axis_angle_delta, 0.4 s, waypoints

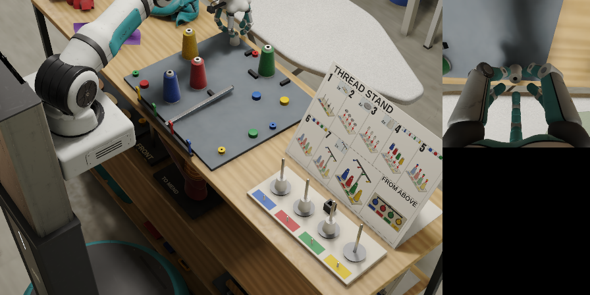R 750 244 912, 0 0 -100, 79 62 0, 44, tips 0 -29 147, 28 -9 147, 17 24 147, -18 24 147, -28 -9 146. Base. Camera -344 -1133 2259, 41 54 -74, 80 -60 0

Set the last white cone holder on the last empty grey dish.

position: 0.0 -0.2 -3.7; rotation: 0.59 -0.80 0.06 0.1; gripper: 4.3; index: 0.0 0.0 0.0; middle: 0.0 0.0 0.0; ring: 0.0 0.0 0.0; little: 0.0 0.0 0.0
base: 0.0 0.0 0.0
